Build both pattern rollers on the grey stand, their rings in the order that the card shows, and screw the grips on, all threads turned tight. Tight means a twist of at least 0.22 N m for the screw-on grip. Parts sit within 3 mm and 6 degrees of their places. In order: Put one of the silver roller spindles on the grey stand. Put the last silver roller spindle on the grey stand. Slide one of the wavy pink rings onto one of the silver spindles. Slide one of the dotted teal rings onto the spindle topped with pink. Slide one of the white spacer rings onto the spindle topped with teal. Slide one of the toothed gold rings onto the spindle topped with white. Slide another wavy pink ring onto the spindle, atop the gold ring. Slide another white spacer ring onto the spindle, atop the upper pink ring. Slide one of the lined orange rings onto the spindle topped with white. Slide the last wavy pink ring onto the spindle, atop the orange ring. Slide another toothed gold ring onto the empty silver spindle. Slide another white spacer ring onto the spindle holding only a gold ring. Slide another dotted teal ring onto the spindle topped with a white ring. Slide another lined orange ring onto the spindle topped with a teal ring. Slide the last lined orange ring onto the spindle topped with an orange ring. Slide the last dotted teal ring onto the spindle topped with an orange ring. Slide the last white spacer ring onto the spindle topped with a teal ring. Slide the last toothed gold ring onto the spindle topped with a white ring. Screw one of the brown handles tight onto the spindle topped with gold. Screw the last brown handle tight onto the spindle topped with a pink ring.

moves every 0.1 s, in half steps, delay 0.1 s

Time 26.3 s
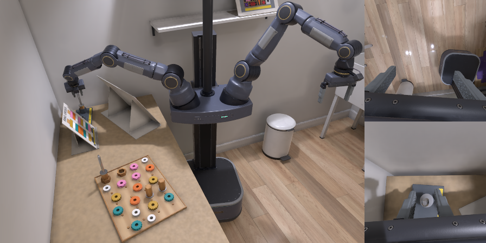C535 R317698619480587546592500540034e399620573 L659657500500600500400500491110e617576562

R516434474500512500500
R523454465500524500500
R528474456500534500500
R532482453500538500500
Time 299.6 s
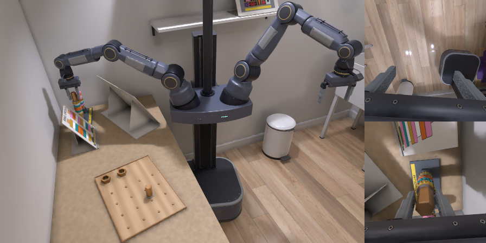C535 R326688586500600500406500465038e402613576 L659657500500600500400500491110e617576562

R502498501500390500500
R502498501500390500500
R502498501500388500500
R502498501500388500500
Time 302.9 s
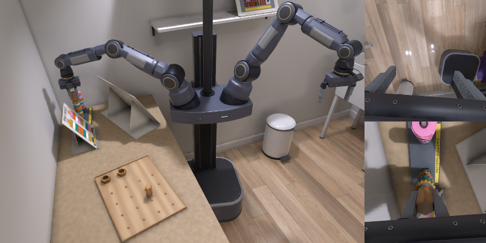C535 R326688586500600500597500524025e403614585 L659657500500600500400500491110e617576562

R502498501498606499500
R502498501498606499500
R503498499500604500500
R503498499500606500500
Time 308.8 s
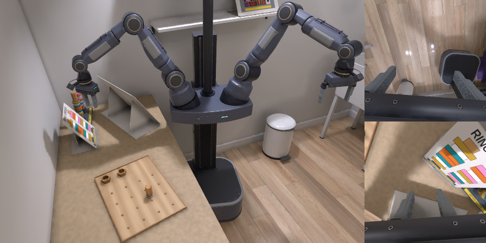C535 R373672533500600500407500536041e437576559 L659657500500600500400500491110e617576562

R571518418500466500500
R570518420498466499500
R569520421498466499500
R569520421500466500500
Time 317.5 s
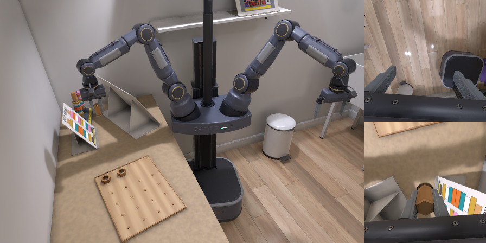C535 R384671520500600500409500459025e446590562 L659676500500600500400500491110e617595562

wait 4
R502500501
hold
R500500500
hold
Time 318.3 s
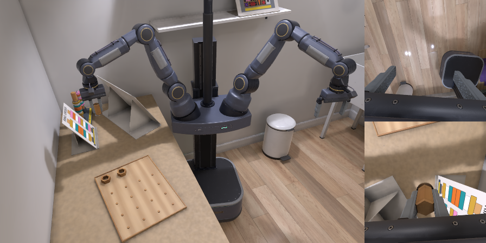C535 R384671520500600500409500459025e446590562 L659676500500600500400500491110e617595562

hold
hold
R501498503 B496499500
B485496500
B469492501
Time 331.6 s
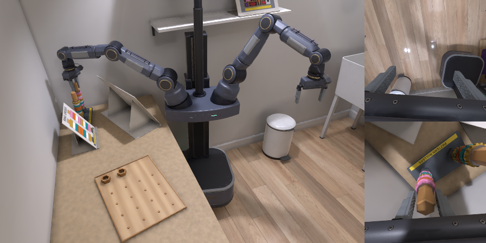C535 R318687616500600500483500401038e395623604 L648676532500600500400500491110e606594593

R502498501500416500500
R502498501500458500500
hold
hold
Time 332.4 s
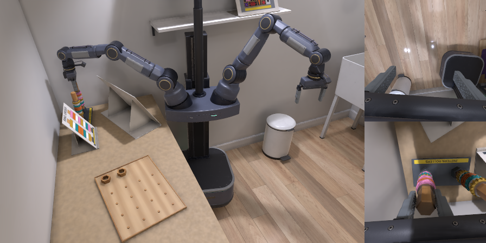C535 R318687616501600500531500405029e396624607 L648676532500600500400500491110e606595593

hold
hold
R502498501500524500500
R502498501500566500500
R502498501500598500500
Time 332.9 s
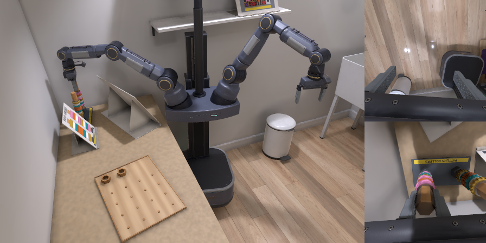C535 R318687616501600500526500403029e396624607 L648676532500600500400500491110e606595593

R500498500500608500500
R500498500500608500500
R502498501502606501500
R502498501502608501500
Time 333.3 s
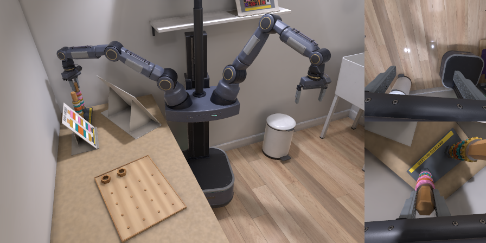C535 R318687616501600500454500411029e395624604 L648676532500600500400500491110e606595593

R501498503500610500500
R501498503500610500500
R501498503502610501500
R502498501502608501500
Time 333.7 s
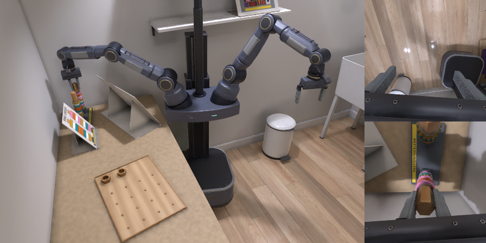C535 R318687616501600499405500470029e395624602 L648676532500600500400500491110e606595593

R501498503502610501500
R501498503500606500500
R501498503500606500500
R501498503502608501500
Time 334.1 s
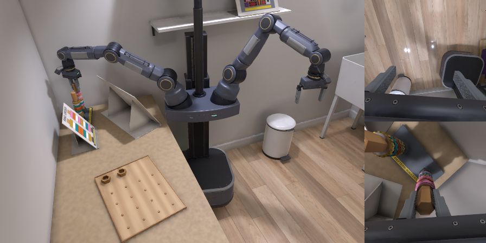C535 R318687616500600499411500546029e395624600 L648676532500600500400500491110e606595593

R502498501503608499500
R502498501501584498500
R503498504500544500500
hold
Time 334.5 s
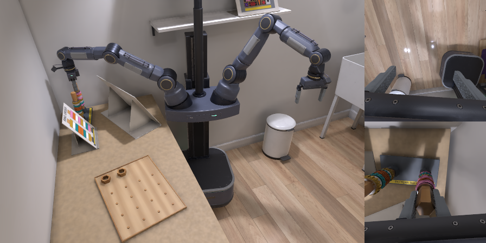C535 R318687616500600500464500593029e394625598 L648676532500600500400500491110e606595593

R502498501
R502498501
R502498501501500498510
R502496501500500500509
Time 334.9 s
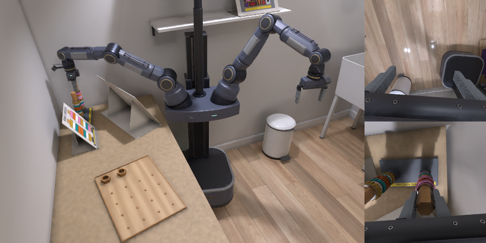C535 R318687616500600499469500595029e394625598 L648676532500600500400500491110e606595593

hold
hold
R502500501501476498500
R502500501500434500500e501498512
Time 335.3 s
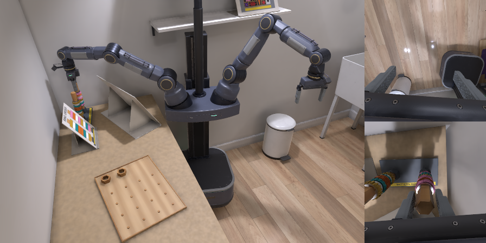C535 R318687616500600500468500595038e394625598 L648676532500600500400500491110e606595593

R502498501500402500500
R501496503500394500500
R502498501500392500500
R502500501500392500500
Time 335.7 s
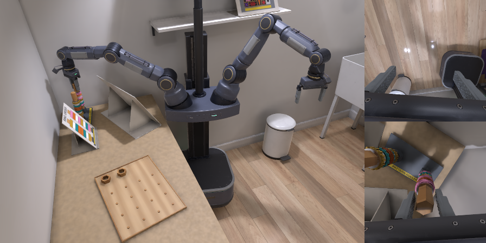C535 R318687616500600500415500553038e395625600 L648676532500600500400500491110e606595593

R502498501500392500500
R502498501500390500500
R502500501500390500500
R502500501499392502500
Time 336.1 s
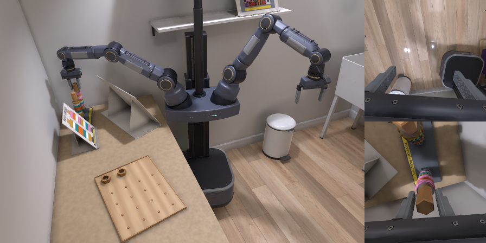C535 R318687616500600500402500478038e395624602 L648676532500600500400500491110e606595593

R501498503500392500500
R502498501500392500500
R502498501500392500500
R502498501500392500500
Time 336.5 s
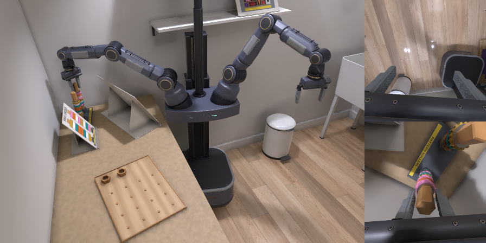C535 R318687616500600500447500415038e395623603 L648676532500600500400500491110e606595593

R502498501500392500500
R500500500500392500500e500502516
R500498500500416500500
R501498503500458500500
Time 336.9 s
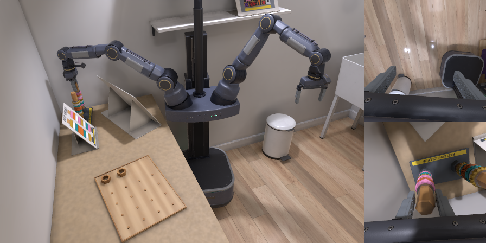C535 R318687616500600500521500402038e396623606 L648676532500600500400500491110e606595593

R502498501500488500500
hold
R502498501500500500462
hold
hold
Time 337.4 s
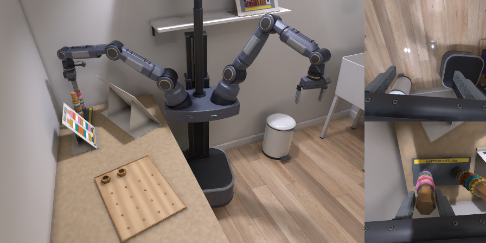C535 R318687616500600500532500405038e396623607 L648676532500600500400500491110e606595593

hold
hold
hold
R502500501500524500500
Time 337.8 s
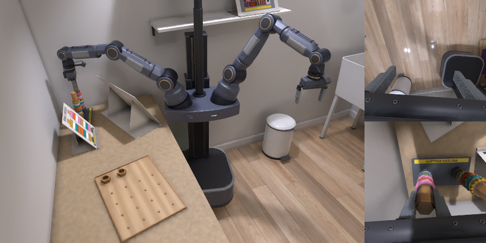C535 R318687616500600500532500405029e396623607 L648676532500600500400500491110e606595593

R502500501500566500500
R502500501500598500500
R500500500500606500500
R500500500500606500500
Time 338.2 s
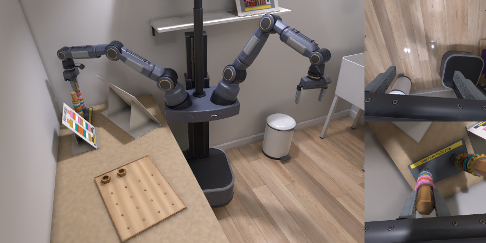C535 R318687616500600500481500402029e396623605 L648676532500600500400500491110e606595593

R502500501500608500500
R502500501500608500500
R501500503500608500500
R501500503500610500500
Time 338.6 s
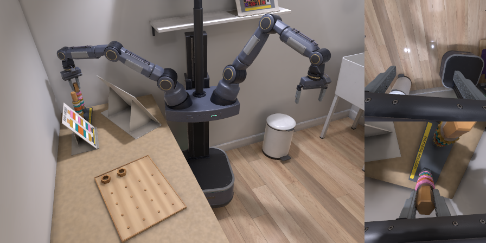C535 R318687616500600500418500443029e395624603 L648676532500600500400500491110e606595593

R501500503500608500500
R502500501500610500500
R502500501502608501500
R502500501502608501500
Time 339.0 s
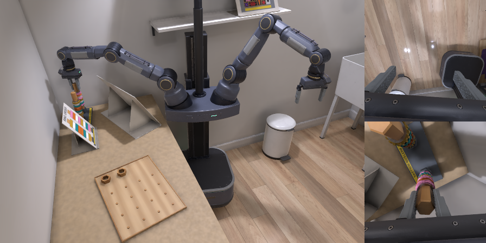C535 R318687616500600500402500518029e395624601 L648676532500600500400500491110e606595593

R501500503500608500500
R501500503500608500500
R501500503500610500500
R502500501500586500500e499500497
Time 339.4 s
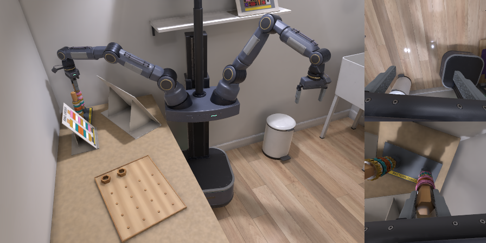C535 R318687616500600499443500582029e395625599 L648676532500600500400500491110e606595593

R501500503501544498500
hold
hold
hold
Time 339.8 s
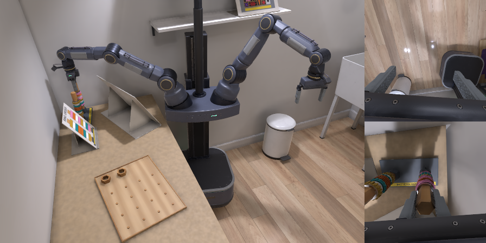C535 R318687616500600499469501595029e394625599 L648676532500600500400500491110e606595593

R502498501502500501510
R502496501502492501509
R502496501500456500500
R502496501500416500500
R502498501500396500500
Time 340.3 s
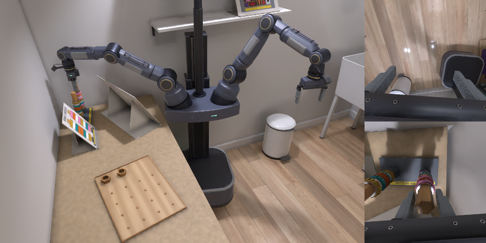C535 R318686616500600500458500591039e395625599 L648676532500600500400500491110e606595593

R502498501500392500500
R502500501500392500500
R502500501500392500500
R502498501500392500500
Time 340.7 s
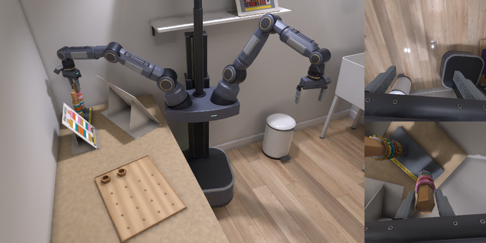C535 R318687616500600500407500536038e395624600 L648676532500600500400500491110e606595593

R499498502500392500500
R499498502500390500500
R502498501500392500500
R504498502500390500500
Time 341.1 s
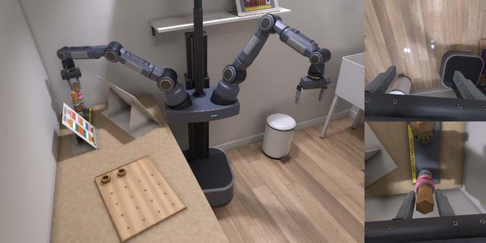C535 R318686616500600500409500460038e395624602 L648676532500600500400500491110e606595593

R502498501500392500500
R500498500500392500500e502500517
R502498501500394500500
R502498501500394500500
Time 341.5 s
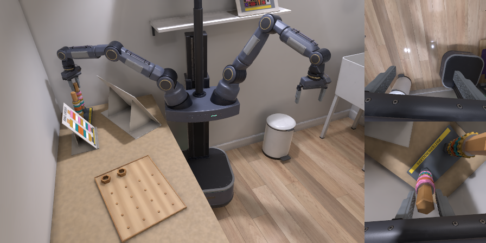C535 R318686616500600500465500406038e396624605 L648676532500600500400500491110e606595593

R502498501500400500500
R502500501500434500500
hold
R502498501500496500500
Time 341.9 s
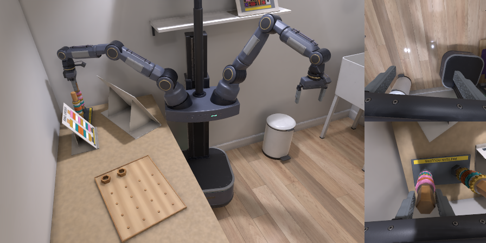C535 R318686616500600500529500404038e396623607 L648676532500600500400500491110e606595593

R500498500500500500462
hold
hold
hold
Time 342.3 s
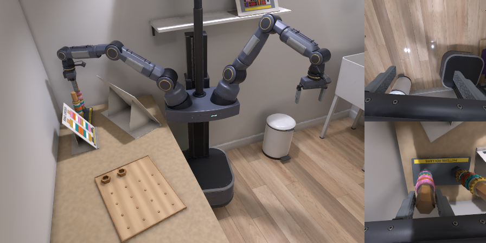C535 R318686616500600500531500405030e396624606 L648676532500600500400500491110e606595593

R502498501500508500500
R502498501500544500500
R502498501500584500500
R502498501500604500500
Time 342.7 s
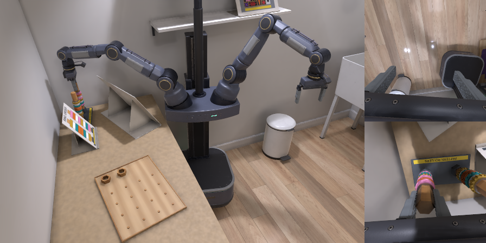C535 R318686616500600500519500402029e396624606 L648676532500600500400500491110e606595593

R502498501500608500500
R501498503500610500500
R502498501500606500500
R502498501500608500500
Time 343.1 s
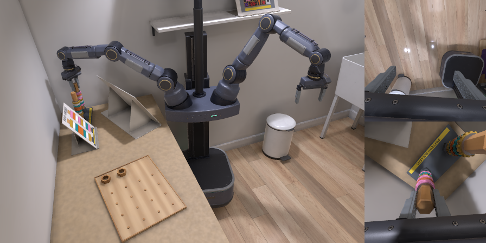C535 R318687616500600500445500416029e395624604 L648676532500600500400500491110e606595593

R502498501500610500500
R502498501500610500500
R502498501500608500500
R502498501500606500500
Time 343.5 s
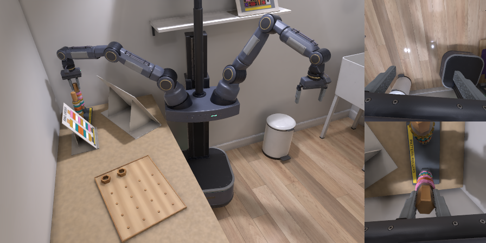C535 R318687616500600500402500479029e395624602 L648676532500600500400500491110e606595593

R502498501500606500500
R502498501500610500500
R502498501500610500500
R502498501500608500500
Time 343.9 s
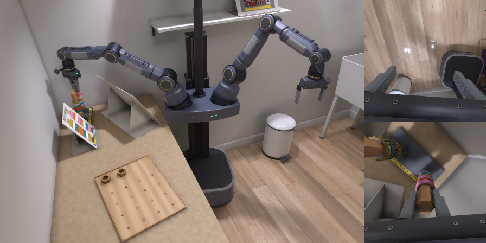C535 R318687616500600500416500554029e395625600 L648676532500600500400500491110e606595593

R502498501500602500500
R502498501500564500500
hold
R501498503500504500500
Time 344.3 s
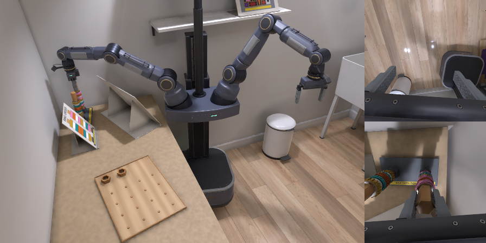C535 R318687616500600500467500594029e394625598 L648676532500600500400500491110e606595593

hold
hold
R502498501500500500510
R502496501500494500500
R502496501500458500500
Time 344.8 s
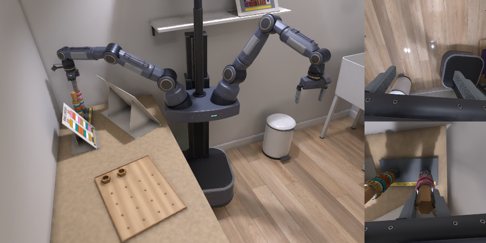C535 R318687616500600500469501595029e394625598 L648676532500600500400500491110e606595593

R502496501500416500500e502494513
R502496501500396500500
R501498503500394500500
R502500501500392500500
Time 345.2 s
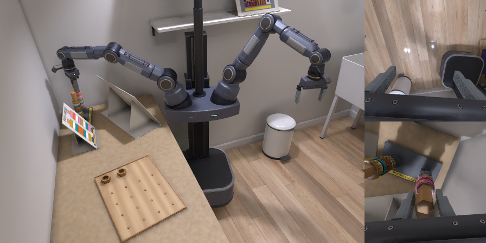C535 R318686616500600500427500568039e395624600 L648676532500600500400500491110e606594593

R502500501499390502500
R502498501499394502500
R502498501500392500500
R502498501500390500500
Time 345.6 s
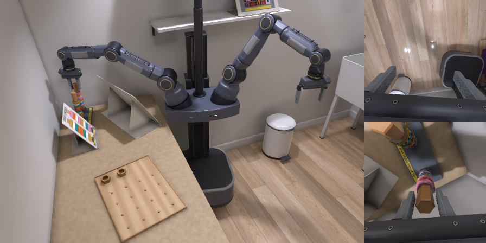C535 R318686616500600500400500498039e395623602 L648676532500600500400500491110e606594593

R501500503500392500500
R502498501500392500500
R502498501500392500500
R502498501500394500500
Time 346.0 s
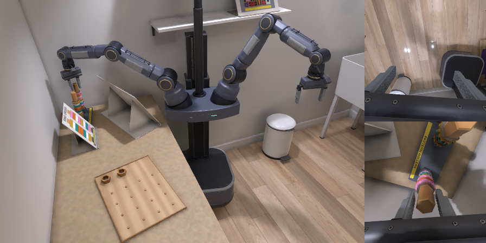C535 R318686616500600500432500427039e395623603 L648676532500600500400500491110e606594593

R501500503500392500500
R500500500500392500500
R500498500500398500500
R502498501500434500500
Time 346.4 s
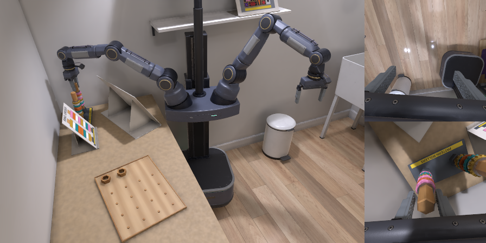C535 R318686616500600500502500400039e396623605 L648676532500600500400500491110e606594593

R502498501500474500500
hold
R502498501500500500461
hold
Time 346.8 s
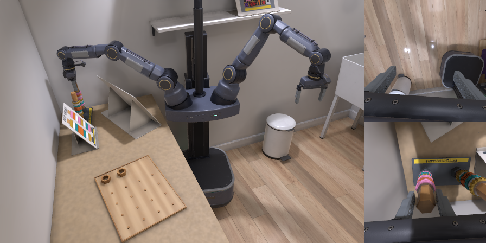C535 R318686616500600500532500405039e396623606 L648676532500600500400500491110e606594593

hold
hold
hold
hold
R502498501500508500500
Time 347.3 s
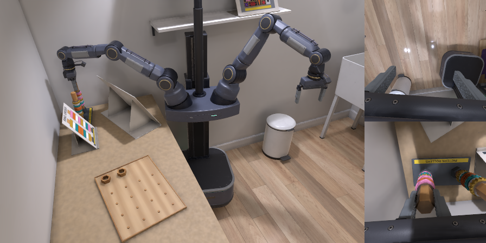C535 R318686616500600500531500405029e396623606 L648676532500600500400500491110e606594593

R502498501500544500500
R502500501500584500500e500500500
R500500500500602500500
R501498503500606500500
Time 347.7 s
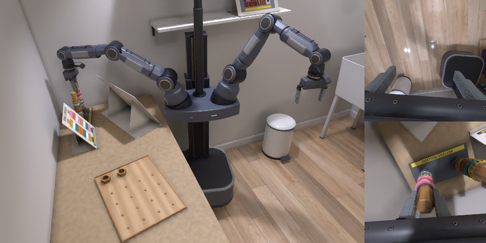C535 R318686616500600500491500400029e396623605 L648676532500600500400500491110e606594593

R502498501500608500500
R502500501500610500500
R502500501502610501500
R502500501502608501500
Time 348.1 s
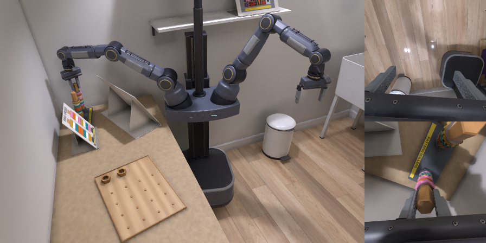C535 R318686616500600500424500435029e395624604 L648676532500600500400500491110e606594593

R501500503500608500500
R501500503500606500500
R501500503500608500500
R501498503502608501500
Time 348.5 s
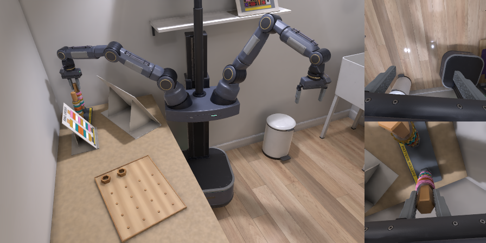C535 R318686616500600499400500508029e395624602 L648676532500600500400500491110e606594593

R501498503503608499500
R501500503501608498500
R501500503500608500500
R502500501502600501500
